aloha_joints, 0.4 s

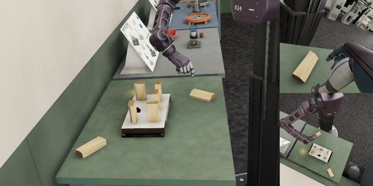R joints 13 78 -56 114 -77 61 96, 210 -260 977, -21 -6 -98, -27 96 0, 40, tips 13 3 105, 13 76 106, 5 36 63, -8 33 55, -18 33 50. Torso joints 868. Base. Camera 1040 832 1565, -43 -79 -44, -85 52 -12
[0.235, 1.356, -0.976, 1.988, -1.348, 1.069, 1.673, 0.50, 0.013, 0.003, 0.105, 0.013, 0.076, 0.106, 0.005, 0.036, 0.063, -0.008, 0.033, 0.055, -0.018, 0.033, 0.050, 0.868, 0.000, 0.000, 0.000]

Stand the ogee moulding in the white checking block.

[0.535, 1.070, -1.370, 2.031, -1.687, 1.403, 1.532, 0.50, 0.013, 0.003, 0.105, 0.013, 0.075, 0.106, 0.005, 0.037, 0.062, -0.008, 0.034, 0.056, -0.017, 0.032, 0.050, 0.868, 0.000, 0.000, 0.000]
